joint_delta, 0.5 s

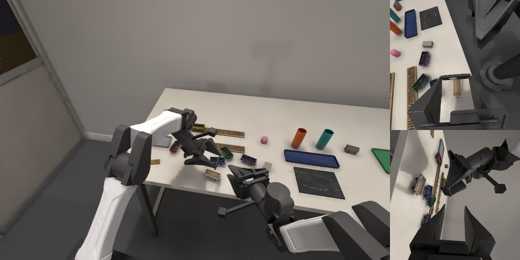R joints 33 26 136 -66 89 90, 463 18 157, 82 56 -10, 9 5 99, 44. L joints 9 50 59 64 50 95, 529 79 131, -2 -65 -76, -99 9 -6, 61. Camera 35 23 714, 72 20 -66, 27 -96 0

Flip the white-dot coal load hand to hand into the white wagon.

L500509482532412567496
